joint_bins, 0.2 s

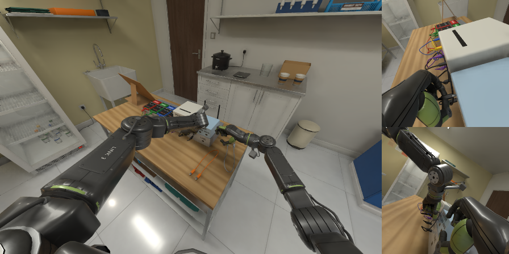R joints 48 11 -31 55 108 -55 -71, 618 17 156, 15 71 -69, 33 62 71, 17, tips 17 24 106, 17 70 108, 6 43 75, -10 41 66, -21 40 59. L joints 82 13 -104 52 53 -76 137, 690 181 91, 36 -14 -92, -21 -97 7, 0, tips 17 -36 106, 19 -54 108, 7 -45 63, -10 -42 56, -22 -42 51. Torso joints 468. Base. Head 16 39. Camera 108 23 628, 75 21 -63, 27 -96 0

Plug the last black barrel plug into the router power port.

128 128 128 128 128 128 128 46 128 128 128 128 128 128 128 128 128 128 128 128 128 128 128 128 128 128 127 128 128 127 0 128 128 128 128 128 128 128 128 128 128 128 128 128 128 128 128 128 128 128 128 128
